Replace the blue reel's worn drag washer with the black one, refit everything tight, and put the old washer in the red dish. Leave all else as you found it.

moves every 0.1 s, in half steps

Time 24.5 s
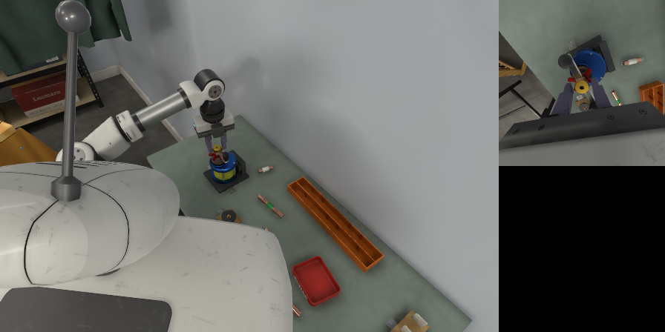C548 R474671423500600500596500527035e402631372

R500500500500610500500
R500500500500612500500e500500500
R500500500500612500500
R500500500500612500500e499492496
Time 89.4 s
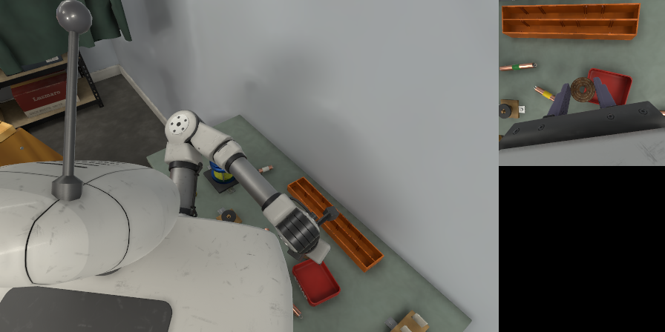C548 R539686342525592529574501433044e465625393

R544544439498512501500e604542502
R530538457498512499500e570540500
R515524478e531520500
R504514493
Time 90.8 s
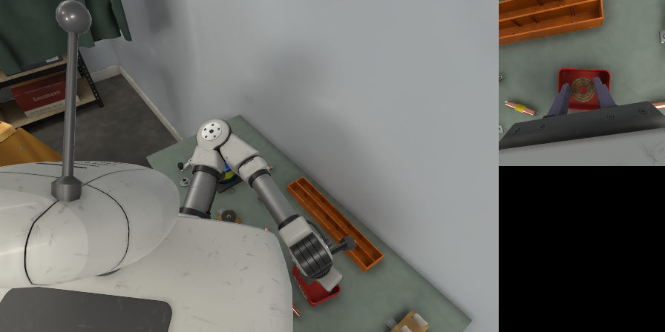C548 R546695332528593522559501419044e479634394

R499506496497536505500
R497506497497538505500
R497504497499538504500
R499504496499536502500
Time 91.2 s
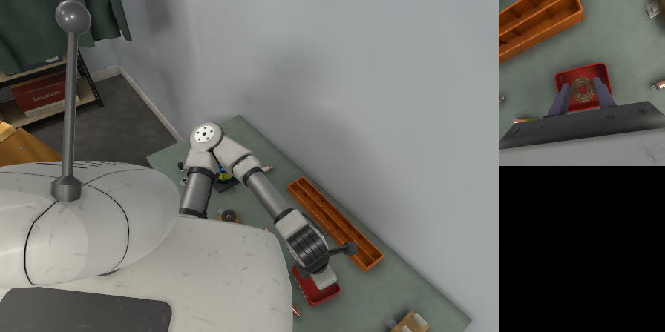C548 R546696331529595512534502406044e474639396

R499506496499536502500
R498506499498536501500
R498504499498536501500
R497506497498534501500
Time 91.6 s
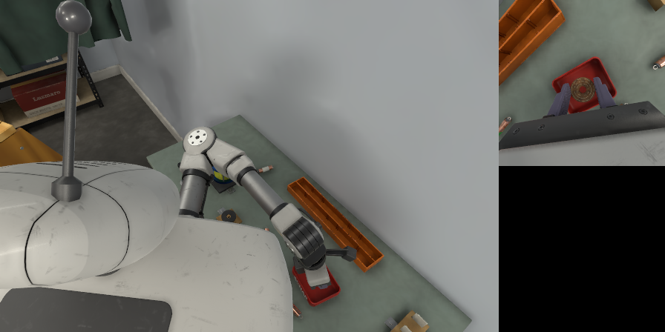C548 R545697330531595503508500400044e468644398

R499518498500522500500
R500530500
R500532500
R500526500e504520501
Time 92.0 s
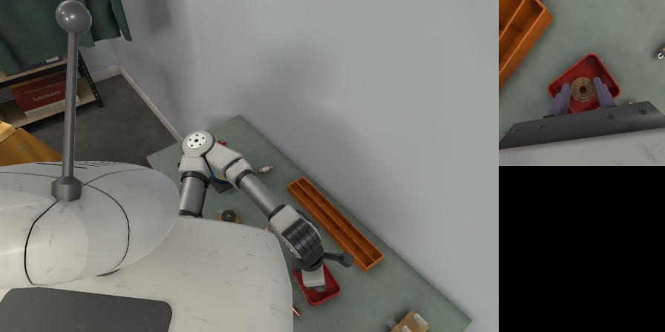C548 R545703330531595500498500400044e467648398

R500516500
hold
R500502500
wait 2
R500500500500500500510
R500500500500500500508
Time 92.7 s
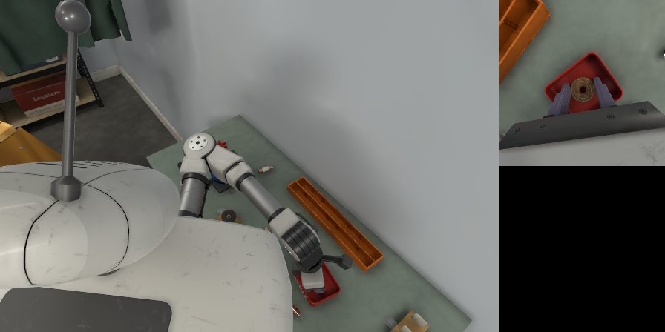C548 R545705330531595500498500400044e467650398

hold
hold
hold
hold
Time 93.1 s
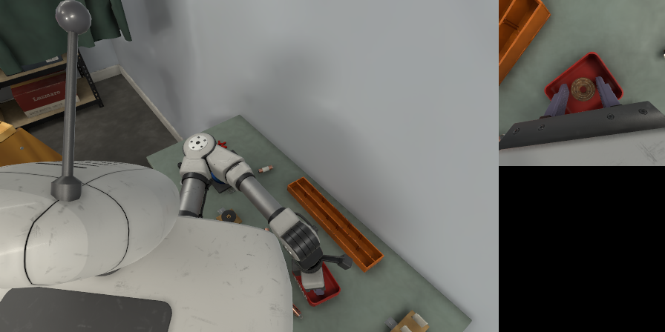C548 R545705330531595500498500400052e467650398

hold
hold
R500490500
R500478500
R500466500
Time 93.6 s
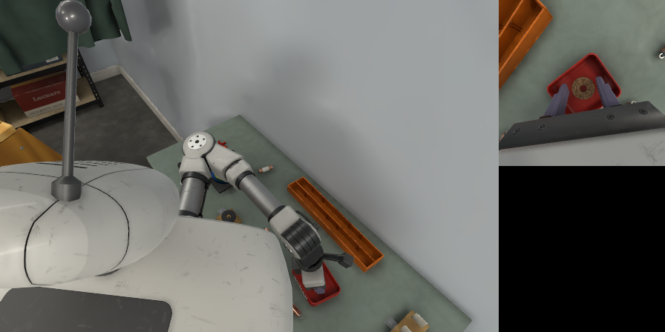C548 R545702330531595500498500400052e467649398

R499460504
R488456532499500496500
R475456564500500492520
R462462584499500490500
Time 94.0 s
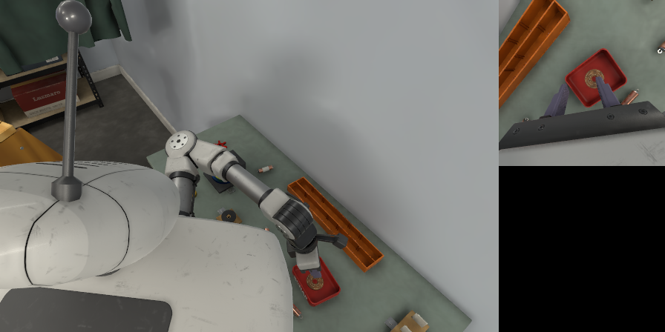C548 R542692339535594500498500400053e456647398

R451470591499500490500
R441476592499500490500
R434480587500500492500e368554460
R426484579500500492500e370558447
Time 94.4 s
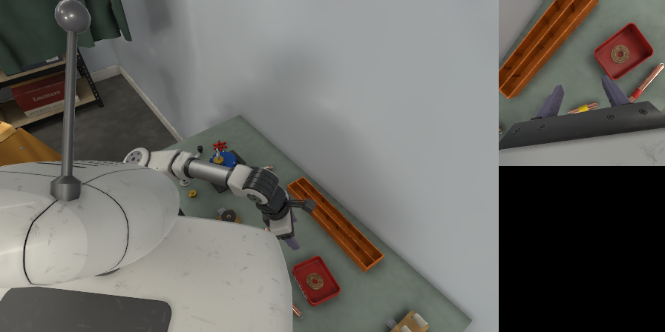C548 R529687358542591499498499400072e426657392

R418488573502500491500e378562435
R409492565502500493500
R406494560500500494500
R402498552500500492500
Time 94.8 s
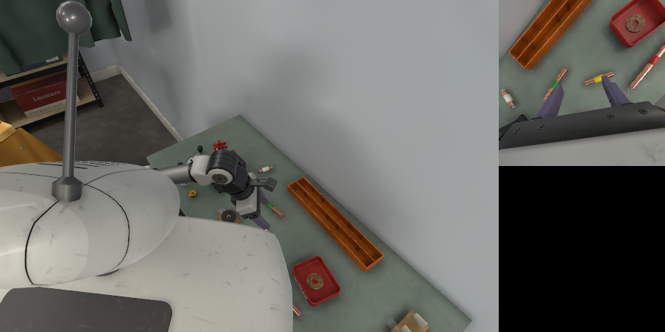C548 R509685372548588499498500400072e401670376

R399504543500502492500
R397512535500502494500
R402518530500500494500
R423526520498500494500
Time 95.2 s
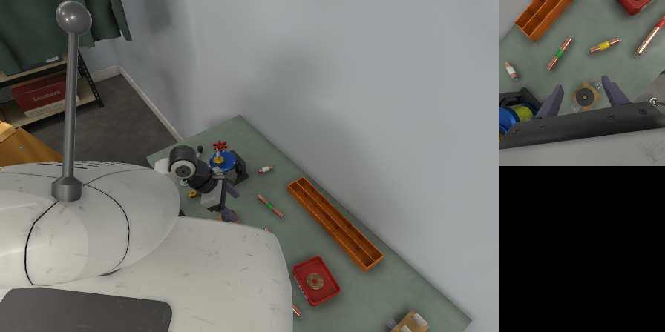C548 R488688379554584499497501400072e386685353

R447528512498500494500
R474524505
R490514503
R498508501
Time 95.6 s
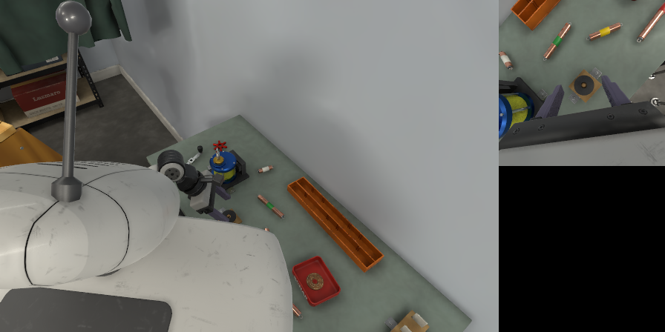C548 R483692380555583499497500400072e384693344

hold
hold
hold
hold
R510518499500500500485
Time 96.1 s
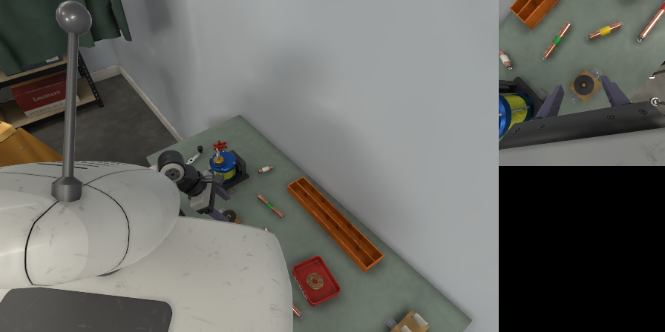C548 R483693380555583499497500400072e384693344

R518536497
R514540498
R504532499e509530485
R500518500
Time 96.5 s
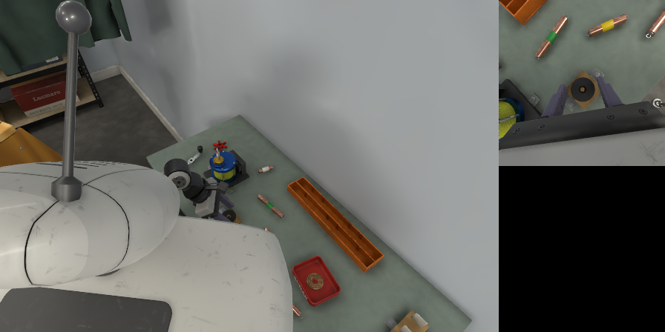C548 R486700380555583498497500400057e386698342

hold
hold
R500500500500500500475
hold
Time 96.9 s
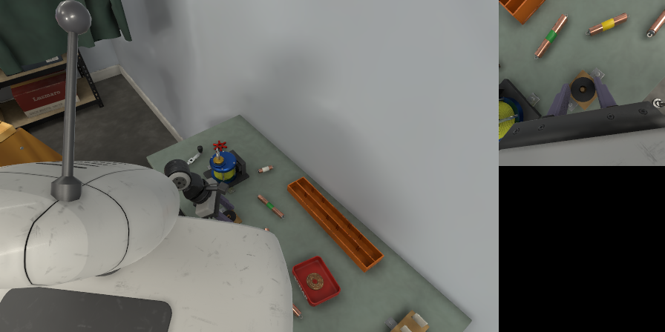C548 R486700380555583499497500400044e386699341

hold
hold
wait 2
R500486500
R499470502501498502500
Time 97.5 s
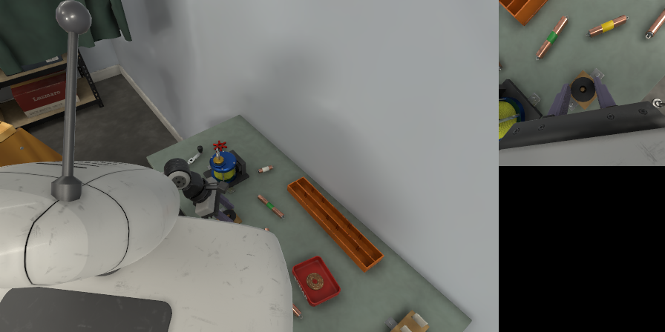C548 R486699380555583499497500400044e386698342

R495454514498482507500
R494444526494464510500
R492434541495452512500
R489428552495448514500
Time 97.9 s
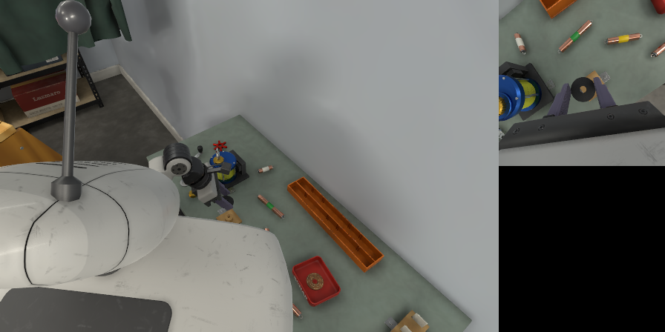C548 R484686387547588510525498403044e384683350

R486426559497446511500
R486428564500446508500
R485432568502444506500
R483436570503444505500
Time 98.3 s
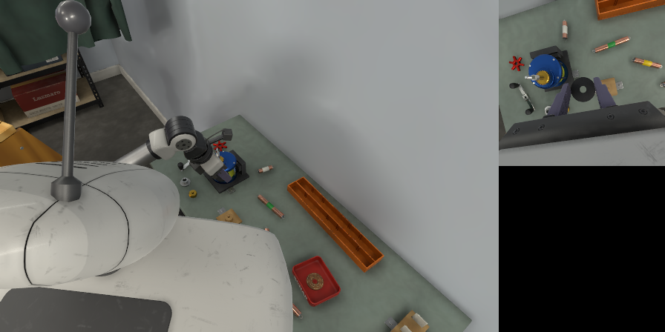C548 R481671401534591525561499421044e385661358

R485444570505444503500
R485452568506446500500
R484462566510446497500
R484474564512446497500
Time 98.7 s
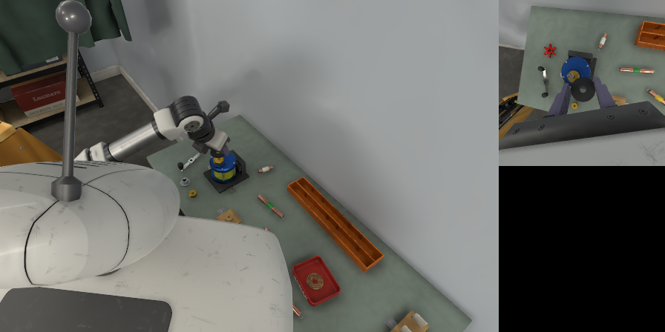C548 R477661415520589541588503452044e388646361

R486492557513446495500e513472509
R488508549514450492500
R493520535513460493500
R495526520509472494500
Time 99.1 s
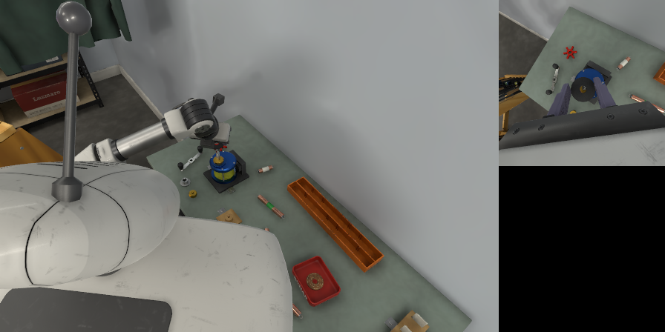C548 R475664424508584553599501483044e390642362

R496522509505484497500
R497514503
R499508498
hold
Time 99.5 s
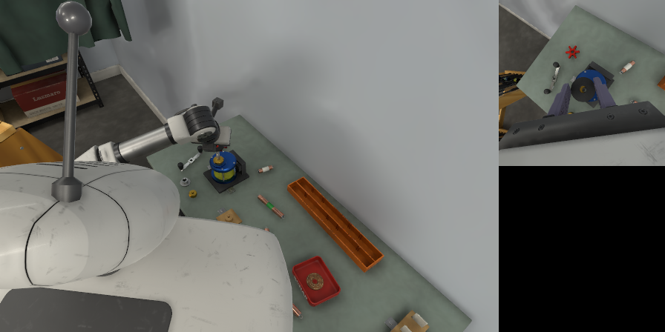C548 R475666425507583555599500488044e389643362

hold
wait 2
R500504500
R500508500
R500514500
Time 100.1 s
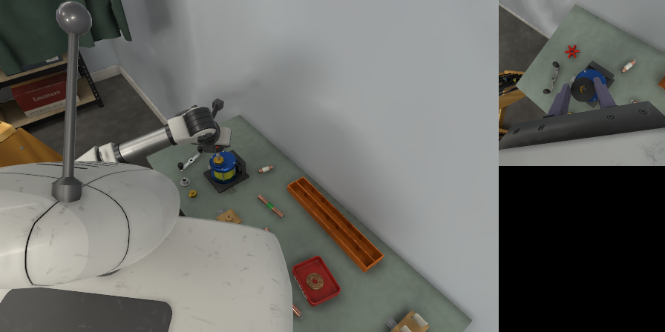C548 R475668425507583555599500488044e389644362

R500520500
R500528500
R500534500
R500536500
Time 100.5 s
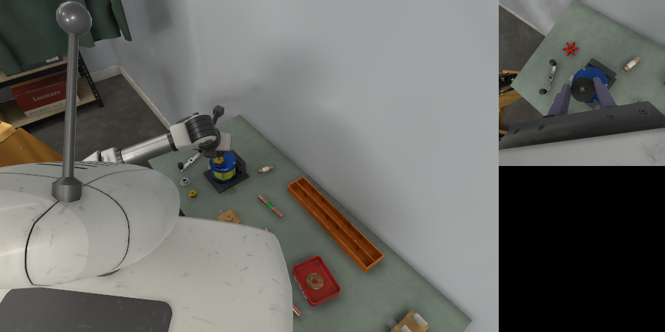C548 R475674425507583555599500488044e388646362

R500538500
R500534500
R500528500
R499516498
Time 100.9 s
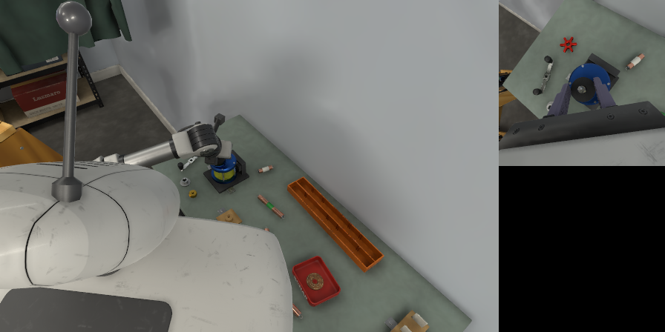C548 R475681425507583555599500488044e388650362

hold
R500500500
hold
R500500500500500500513
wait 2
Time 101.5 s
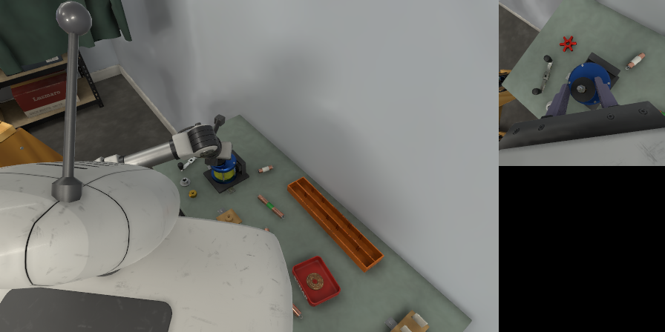C548 R475681425507583555599500488055e388650361

hold
hold
hold
R501486502
R501470502
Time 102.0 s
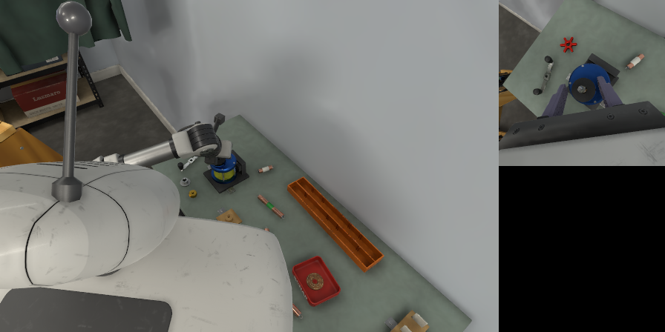C548 R475679425507583555599500488057e388650361

R500458500
R499452498
R500448500
R496448499500500500493
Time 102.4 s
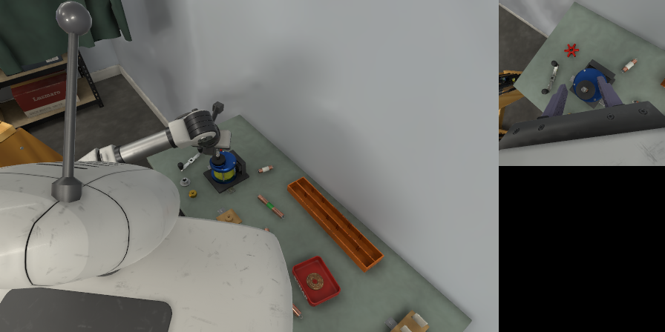C548 R475668425507583555599500488057e389645362

R476454494500492500500
R450468490498484501500
R426502484498478501500
R413538481500478500500
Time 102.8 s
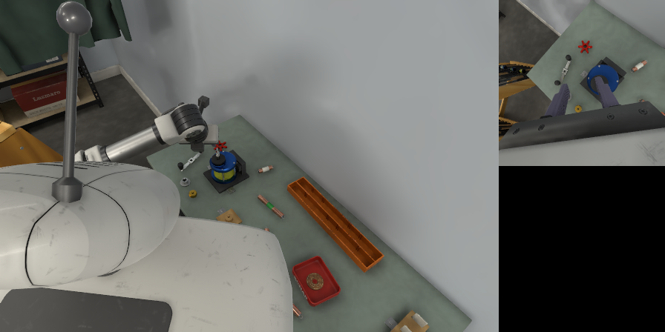C548 R463665422500584555600500500050e385642356

R413568483500480500500
R422582485500482500500
R437590487500484500500
R449592488501486502500e478560456
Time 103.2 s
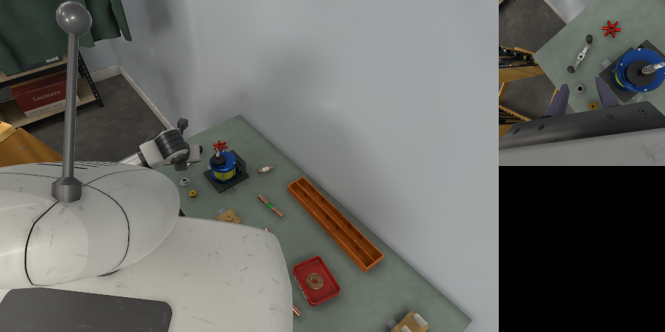C548 R447683419493584554599500512050e377653342

R469580492501490502500
R484560496500492500500
R493536498
R498520499
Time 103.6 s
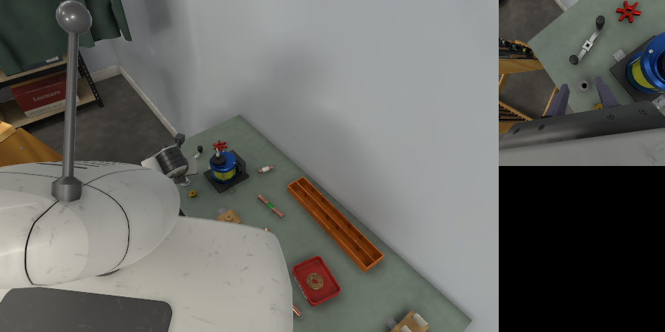C548 R444694418490583554599500517050e375661338

hold
hold
R501500502
hold
R500500500
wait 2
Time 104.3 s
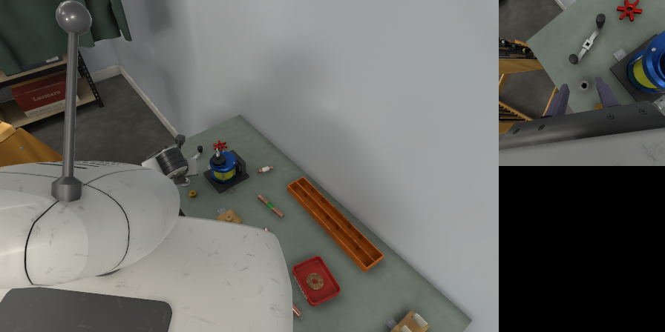C548 R444695418490584554599500517050e375662337

R498518509500500500485
R498536517
R499542513
R499536504
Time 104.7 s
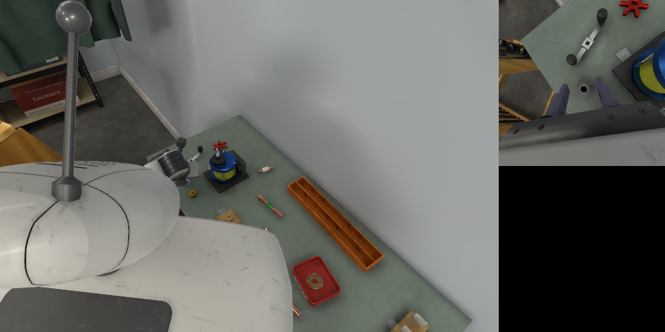C548 R444701421490584554599500517050e375665338

R500522500
R500508500
hold
R500500500500500500465
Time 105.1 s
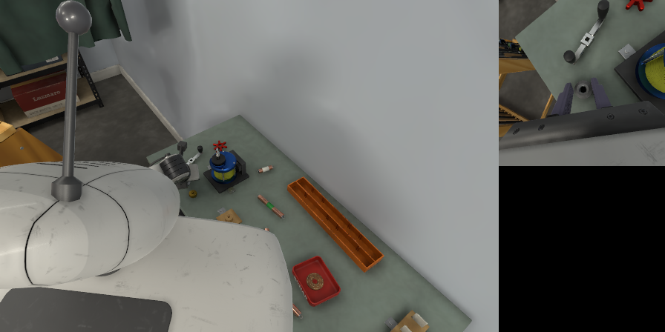C548 R444704421490583554599500517035e375666338

hold
hold
R500500500
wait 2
R500492500
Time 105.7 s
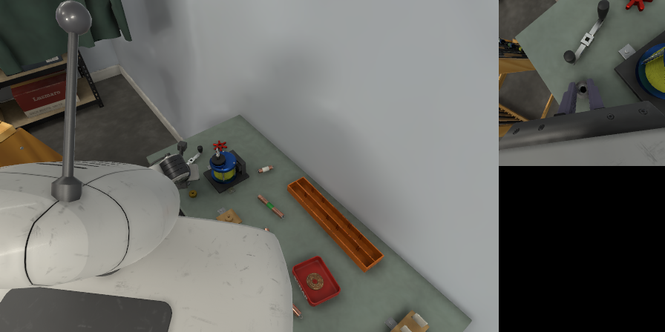C548 R443704421490583554599500517021e375666338

R502480499
R513456501500504500500
R524434504500510500500
R534416505500512500500
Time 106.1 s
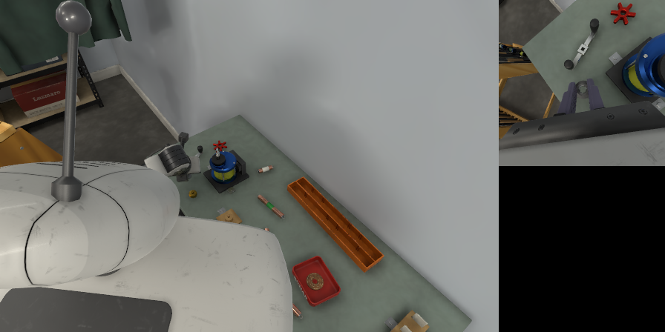C548 R447693421493584554599500513021e376662340

R545408505500512500500
R551406507500512500500
R554406509500512500500
R558410508500514500500
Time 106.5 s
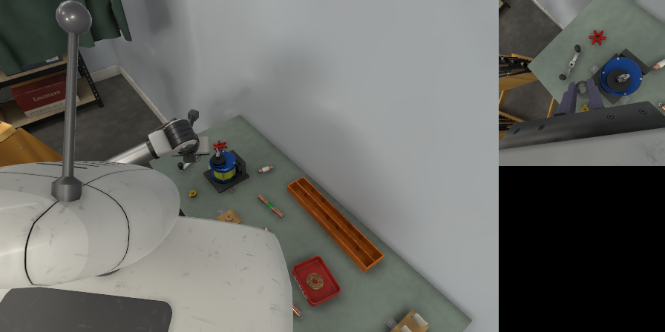C548 R458672423498584555600500504021e381650350

R562414509500516500500
R567430510500516500500
R567454510500516500500
R551492507502514499500
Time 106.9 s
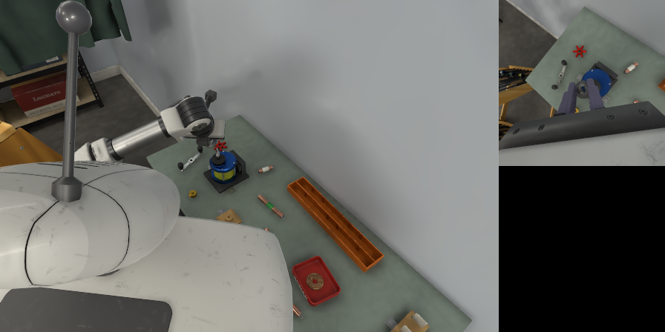C548 R472660425504584554600500492021e389640360

R532522504502512499500
R515528502
R504518501
hold
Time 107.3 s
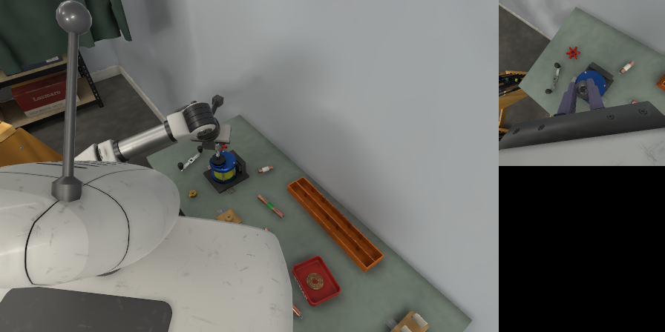C548 R475664425506583555599500488021e390642362

hold
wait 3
R500502500
R500506500
R500516500
